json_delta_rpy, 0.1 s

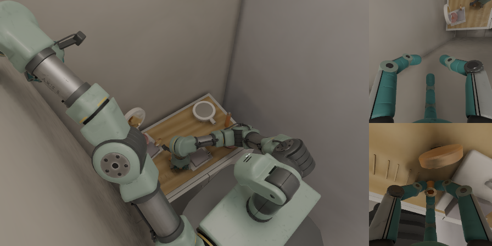R 419 -82 35, 4 -1 -100, -27 -96 0, 17, tips 0 -16 146, 14 8 146, -14 8 147. L 585 155 772, 41 -20 -89, -89 -30 -34, 40, tips 0 28 147, 24 -14 146, -24 -14 147. Base. Camera 36 236 1265, 38 -35 -86, -69 -72 -2

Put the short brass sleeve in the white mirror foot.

{"right": {"position": {"x": 2.7, "y": -8.7, "z": 6.2}, "rotation": {"roll": 1.2, "pitch": -4.1, "yaw": -7.5}, "grip": 0.01}}
